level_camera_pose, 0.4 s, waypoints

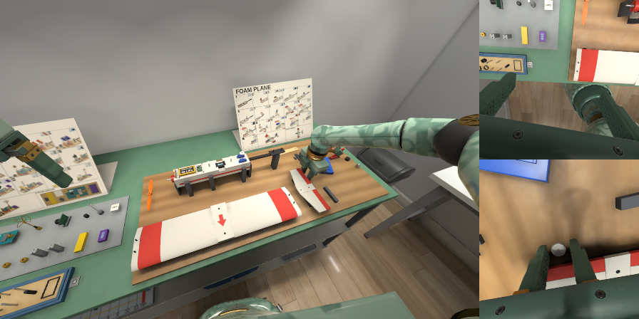R 282 540 424, 1 100 0, 31 0 -95, 29. L -379 234 165, 0 100 0, 99 0 14, 110. Base. Head -8 46. Camera 564, 0 72 69, 100 0 0
R571635356501600500531500405029 L405559291500600500599500514110 B500500500 E500500

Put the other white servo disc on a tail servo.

R571633356501600500531500405000
